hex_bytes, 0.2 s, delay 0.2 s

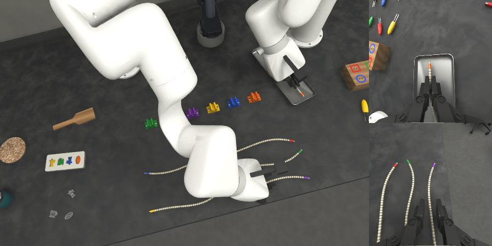R 153 756 155, 64 75 13, 20 0 -98, 22. L 279 766 473, 50 81 -30, -83 35 -43, 4. Camera 810, -8 91 40, 100 9 0

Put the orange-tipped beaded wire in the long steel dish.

800800800800800800BFB800800800800800800FFF
